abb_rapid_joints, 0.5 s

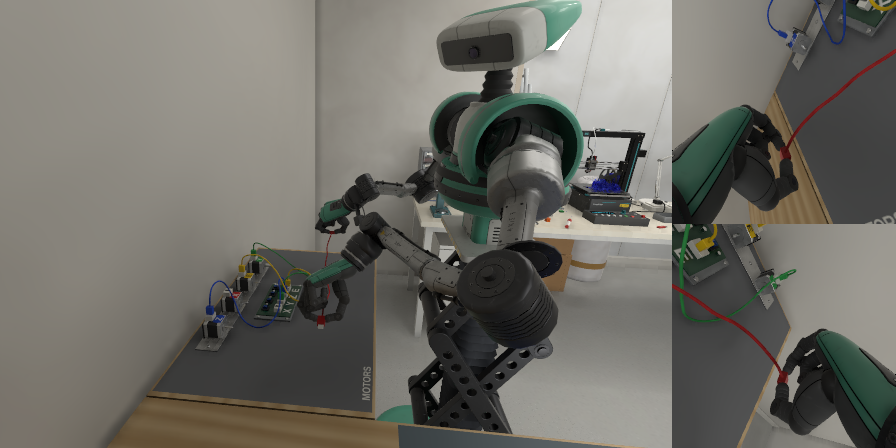R joints 14 43 -44 130 -6 -99 36, 384 -223 126, 1 -51 -86, 100 3 0, 5, tips 18 33 106, 18 60 108, 7 45 63, -10 42 57, -22 41 52. L joints 24 61 -58 135 3 -94 54, 355 255 115, 1 49 -87, -100 2 0, 4, tips 18 -33 106, 18 -60 108, 7 -45 63, -10 -42 56, -22 -42 51. Torso joints 381. Base. Camera 269 892 562, 9 -94 -34, -99 -10 2
T_ROB_R: MoveAbsJ [14.3,42.8,-43.8,129.6,-6.4,-99.4,35.9], vmax, fine, tool0;
T_ROB_R: g_MoveTo 4.5;
T_ROB_R: Set_thumb [17.7,33.0,106.0];
T_ROB_R: Set_index [18.1,60.0,108.0];
T_ROB_R: Set_middle [6.5,45.1,63.2];
T_ROB_R: Set_ring [-9.8,42.2,56.6];
T_ROB_R: Set_little [-21.8,41.5,51.6];
T_ROB_L: MoveAbsJ [23.8,61.0,-58.4,135.0,3.2,-94.4,53.6], vmax, fine, tool0;
T_ROB_L: g_MoveTo 4.3;
T_ROB_L: Set_thumb [18.1,-32.8,106.2];
T_ROB_L: Set_index [18.1,-59.7,108.2];
T_ROB_L: Set_middle [6.7,-44.6,63.1];
T_ROB_L: Set_ring [-10.3,-42.3,56.2];
T_ROB_L: Set_little [-21.8,-41.5,51.4];
Set_torso [380.8];
Set_base [0.0,0.0,0.0];

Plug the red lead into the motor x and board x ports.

T_ROB_R: MoveAbsJ [20.0,33.2,-33.2,120.3,10.1,-89.5,36.3], vmax, fine, tool0;
T_ROB_R: g_MoveTo 0.0;
T_ROB_R: Set_thumb [18.7,39.0,103.0];
T_ROB_R: Set_index [19.3,53.0,104.1];
T_ROB_R: Set_middle [6.5,44.5,63.7];
T_ROB_R: Set_ring [-9.8,42.3,56.4];
T_ROB_R: Set_little [-21.6,41.9,51.1];
T_ROB_L: MoveAbsJ [26.8,63.4,-48.8,133.4,22.7,-79.8,58.3], vmax, fine, tool0;
T_ROB_L: g_MoveTo 0.0;
T_ROB_L: Set_thumb [18.1,-35.8,104.2];
T_ROB_L: Set_index [19.1,-54.8,106.0];
T_ROB_L: Set_middle [6.7,-44.4,63.7];
T_ROB_L: Set_ring [-10.3,-43.2,56.2];
T_ROB_L: Set_little [-21.5,-42.0,50.8];
Set_torso [379.9];
Set_base [0.1,0.1,0.0];
